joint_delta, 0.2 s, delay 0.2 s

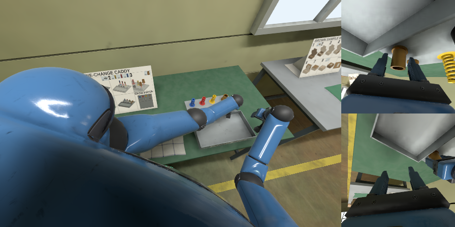R joints -3 26 93 -1 -89 2, 681 -192 136, 50 0 -86, 0 100 0, 56. L joints -24 50 30 -18 -49 31, 771 -28 41, 59 0 -81, 1 100 1, 56. Torso joints 668. Base. Camera 88 38 760, 45 30 -84, 55 -83 0

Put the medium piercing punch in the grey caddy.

L509466658525380457492 B500500500
